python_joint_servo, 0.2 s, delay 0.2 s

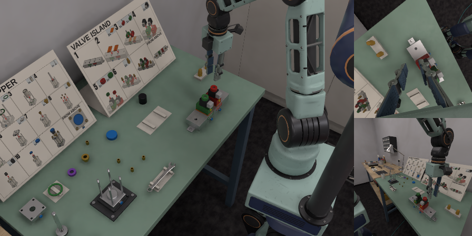R joints 53 22 21 111 -10 49 90, 391 -259 142, 0 0 -100, -90 44 0, 33. Torso joints 430. Base. Camera 8 765 1115, 31 -59 -75, -89 -46 0
arm.servo_j([0.923, 0.385, 0.362, 1.936, -0.180, 0.849, 1.564])
arm.gripper.move(0.033)
torso.move(0.430)
base.move(0.000, 0.000, 0.000)

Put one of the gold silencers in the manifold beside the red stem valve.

arm.servo_j([1.070, 0.517, 0.531, 1.789, -0.321, 0.922, 0.770])
torso.move(0.429)
